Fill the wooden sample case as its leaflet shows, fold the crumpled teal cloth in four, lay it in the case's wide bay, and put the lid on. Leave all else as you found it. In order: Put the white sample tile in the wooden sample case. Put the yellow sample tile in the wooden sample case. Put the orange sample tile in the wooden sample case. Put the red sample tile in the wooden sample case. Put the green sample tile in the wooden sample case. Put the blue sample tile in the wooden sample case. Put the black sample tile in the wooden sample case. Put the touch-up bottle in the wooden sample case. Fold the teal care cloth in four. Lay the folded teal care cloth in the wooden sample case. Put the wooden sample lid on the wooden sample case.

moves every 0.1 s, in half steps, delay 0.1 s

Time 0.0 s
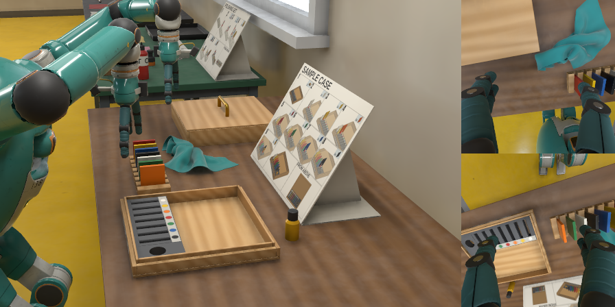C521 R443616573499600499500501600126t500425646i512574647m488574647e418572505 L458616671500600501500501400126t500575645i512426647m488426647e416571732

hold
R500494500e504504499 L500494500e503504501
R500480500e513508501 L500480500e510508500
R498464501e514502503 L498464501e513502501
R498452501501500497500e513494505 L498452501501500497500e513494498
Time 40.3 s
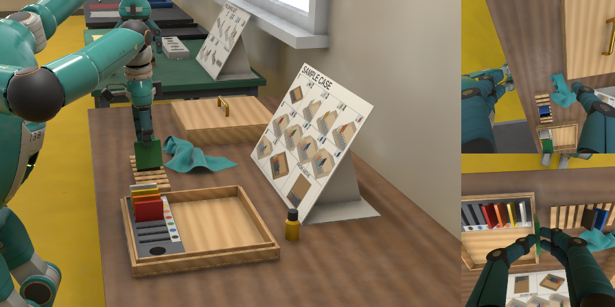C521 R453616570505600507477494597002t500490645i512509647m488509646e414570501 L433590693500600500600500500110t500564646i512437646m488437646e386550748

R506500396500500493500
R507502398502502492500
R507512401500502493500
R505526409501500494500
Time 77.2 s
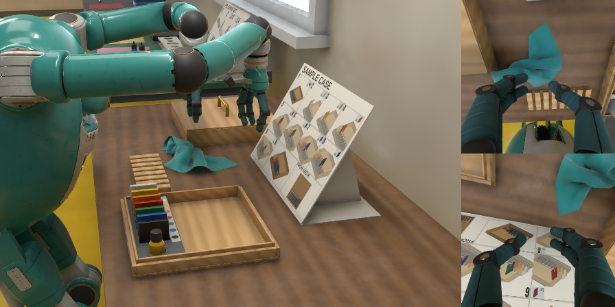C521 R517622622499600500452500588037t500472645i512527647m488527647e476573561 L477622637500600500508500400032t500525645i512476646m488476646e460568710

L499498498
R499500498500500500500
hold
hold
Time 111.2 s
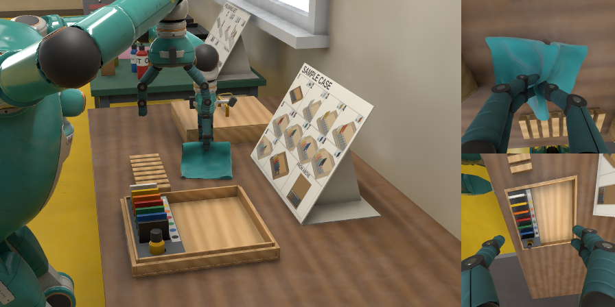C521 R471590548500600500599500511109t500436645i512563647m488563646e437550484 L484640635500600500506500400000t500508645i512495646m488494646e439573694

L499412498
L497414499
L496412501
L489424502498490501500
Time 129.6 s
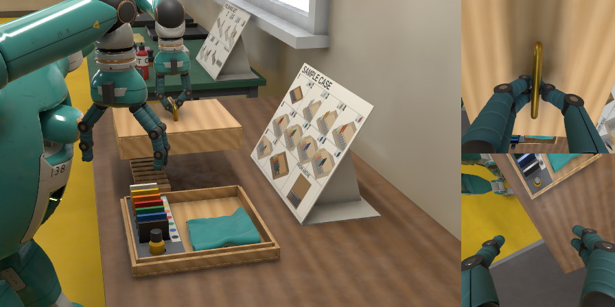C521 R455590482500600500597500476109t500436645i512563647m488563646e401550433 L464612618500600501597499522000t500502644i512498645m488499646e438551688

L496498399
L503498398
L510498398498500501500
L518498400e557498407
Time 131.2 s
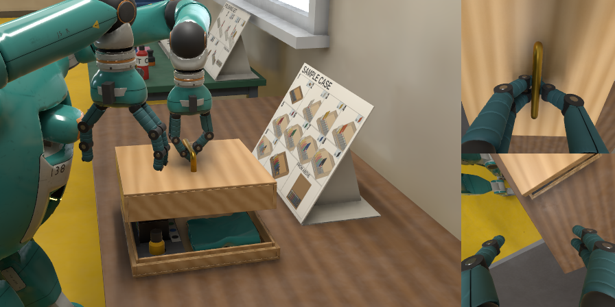C521 R455590482500600500597500476109t500436645i512563647m488563646e401550433 L479614544500600501597500522000t500502644i512498645m488499646e473554619

L504496488
L501496494
hold
hold
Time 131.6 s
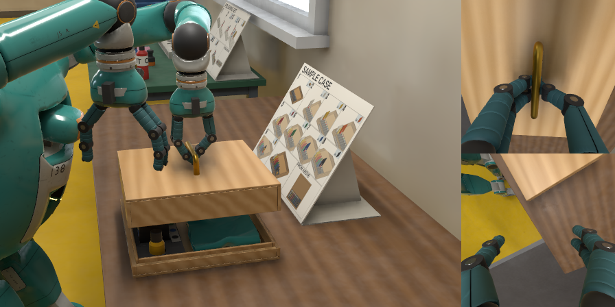C521 R455590482500600500597500476109t500436645i512563647m488563646e401550433 L480614541500600500597500522000t500502644i512498645m488499646e472554616

hold
L501512504500498500500
L500528510
L501536512500498500500
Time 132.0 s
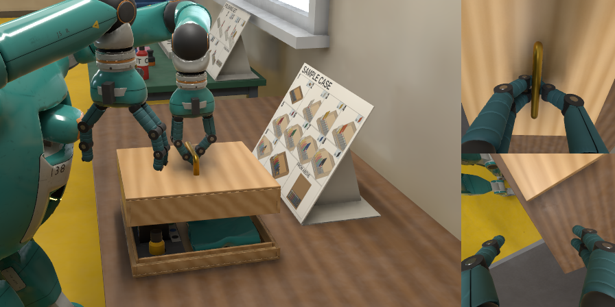C521 R455590482500600500597500476109t500436645i512563647m488563646e401550433 L480615541500600500597500523000t500502644i512498645m488499646e473555616

L500536510
L499538506500498500500
L499540503
L500532500
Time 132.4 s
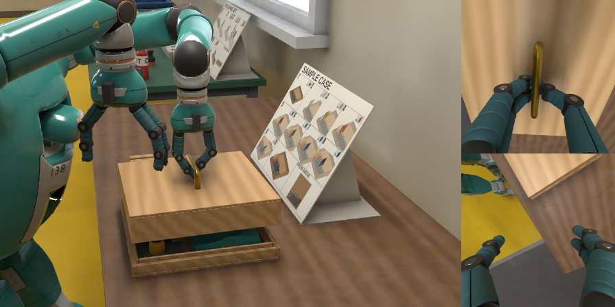C521 R455590482500600500597500476109t500436645i512563647m488563646e401550433 L480625543500600500597500524000t500502644i512498645m488499646e474560618

L500522500500498500500
L499508498500490500500
L499500498500484500500
L500496500500488500500
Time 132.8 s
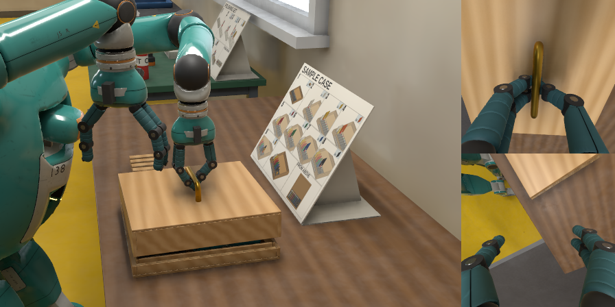C521 R455590482500600500597500476109t500436645i512563647m488563646e401550433 L480629543500600500596500529000t500502644i512498645m488499646e474562617

L500496500
L500496500500508500500
L499496498500518500500
L499496498500524500500
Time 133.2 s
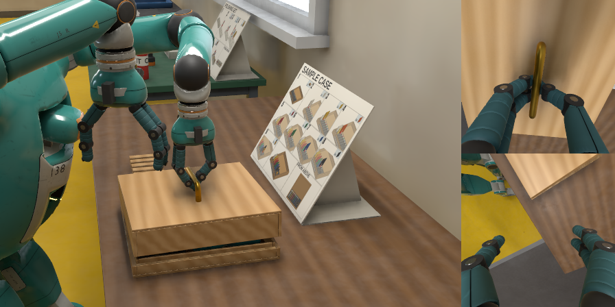C521 R455590482500600500597500476109t500436645i512563647m488563646e401550433 L480629543500600500595500530000t500502644i512498645m488499646e474562617

L499496498500522500500
L499496498498514501500
L501496497
L501500494500496500500
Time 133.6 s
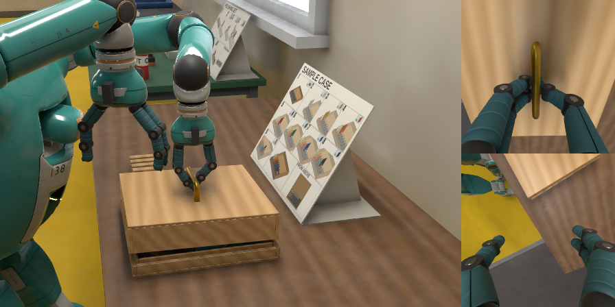C521 R455590482500600500597500476109t500436645i512563647m488563646e401550433 L480629543500600500599500516000t500502644i512498645m488499646e474563617

L502502492502490499500
L503504491500488500500
L505504489500490500500
L502506492500494500500
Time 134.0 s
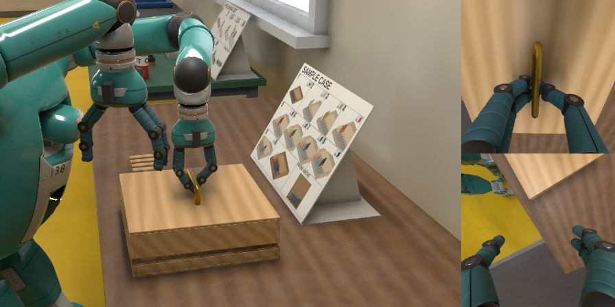C521 R455590482500600500597500476109t500436645i512563647m488563646e401550433 L480630541500600500598500521000t500502644i512498645m488499646e474563616

L501506494
L499506496
L501510497t500486493i500510495m500511494
L501508497t500497499i500502499m500502498
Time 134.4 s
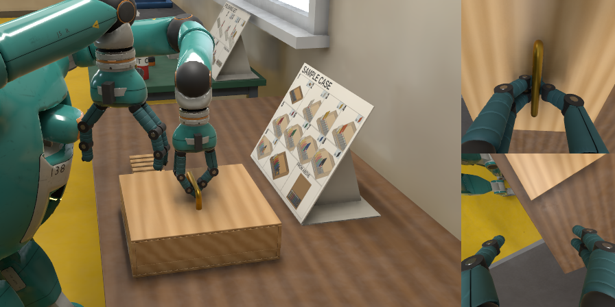C521 R455590482500600500597500476109t500436645i512563647m488563646e401550433 L481632540500600500597500524000t500502643i512499645m488499646e474564614

L502496499t500508501i500493501m500493500
L500472500t500516501i500486501m500487500
L498448501t500506501i500495501m500494501
L500430500t500510501i500490500m500490500
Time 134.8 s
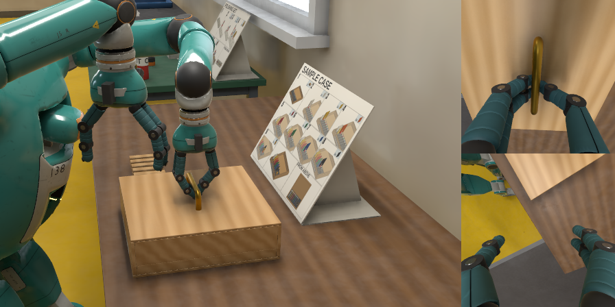C521 R455590482500600500597500476109t500436645i512563647m488563646e401550433 L481631539500600500597500524000t500509644i512492646m488492646e474564614

L503420501t500514501i500485499m500485499
L500420500t500523500i500477499m500477499
L498424501t500521500i500478500m500479500
L498450501i500487500
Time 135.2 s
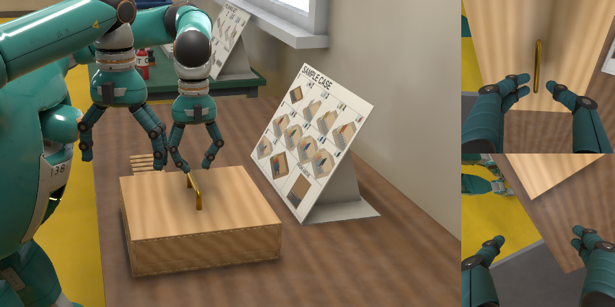C521 R455590482500600500597500476109t500436645i512563647m488563646e401550433 L481615539500600500597500524033t500525646i512475646m488475647e473556614

L500480500
hold
hold
hold
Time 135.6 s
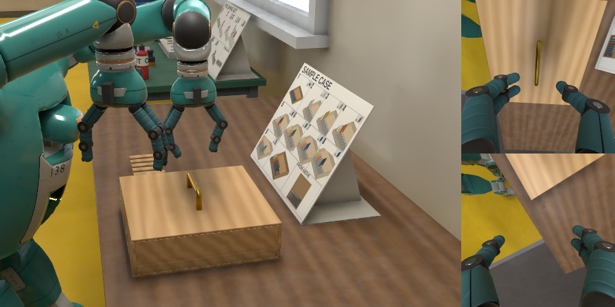C521 R455590482500600500597500476109t500436645i512563647m488563646e401550433 L481608540500600500597500524058t500538646i512463646m488463647e472552614

hold
hold
hold
hold
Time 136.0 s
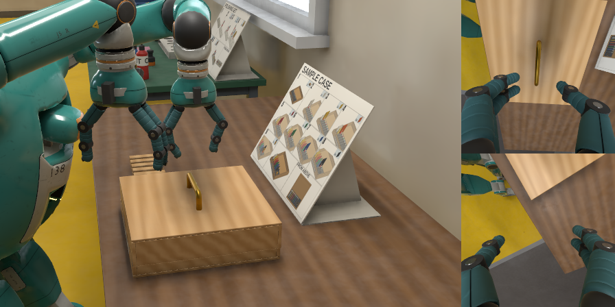C521 R455590482500600500597500476109t500436645i512563647m488563646e401550433 L481608540500600500597500524059t500539646i512463646m488462647e472552614

hold
hold
hold
hold
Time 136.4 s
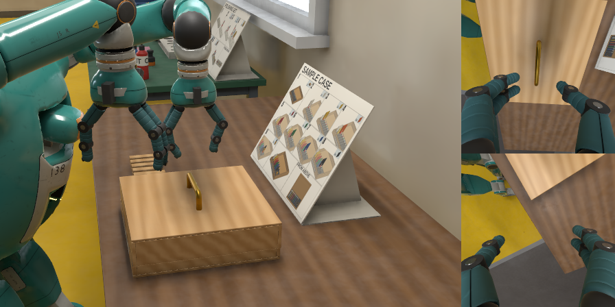C521 R455590482500600500597500476109t500436645i512563647m488563646e401550433 L481608539500600500597500524059t500539646i512463646m488462647e472552614

done
